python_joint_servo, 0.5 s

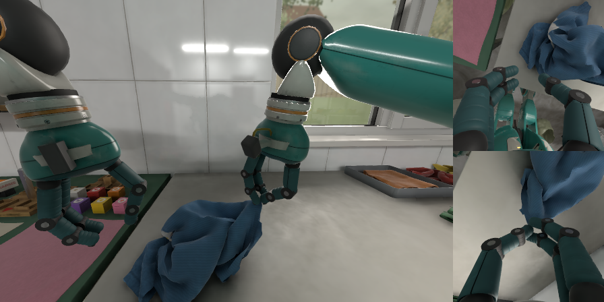R joints 67 38 -47 106 66 -100 25, 454 -71 925, 14 10 -99, 68 71 17, 0, tips 0 -1 142, 12 9 146, -12 1 143. L joints 89 71 -84 124 87 -66 -173, 392 172 922, 9 -14 -99, 41 -90 16, 30, tips 0 24 145, 12 -23 146, -12 -23 147. Torso joints 480. Base. Head 0 15. Camera 201 0 1083, 97 0 -26, 0 -100 0
right.servo_j([1.177, 0.664, -0.828, 1.856, 1.158, -1.744, 0.433])
right.gripper.move(0.000)
right.move_thumb(0.000, -0.001, 0.142)
right.move_index(0.012, 0.009, 0.146)
right.move_middle(-0.012, 0.001, 0.143)
left.servo_j([1.550, 1.238, -1.465, 2.164, 1.519, -1.160, -3.013])
left.gripper.move(0.030)
left.move_thumb(0.000, 0.024, 0.145)
left.move_index(0.012, -0.023, 0.146)
left.move_middle(-0.012, -0.023, 0.147)
torso.move(0.480)
base.move(0.000, 0.000, 0.000)
head.move(0.000, 0.262)

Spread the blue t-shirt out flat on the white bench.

right.servo_j([1.269, 0.752, -0.838, 1.922, 1.226, -1.753, 0.545])
right.move_thumb(0.000, 0.016, 0.131)
right.move_index(0.012, -0.009, 0.137)
right.move_middle(-0.012, -0.009, 0.138)
left.servo_j([1.551, 1.238, -1.464, 2.165, 1.519, -1.161, -3.012])
left.move_thumb(0.000, 0.025, 0.145)
left.move_index(0.012, -0.024, 0.147)
head.move(0.002, 0.262)
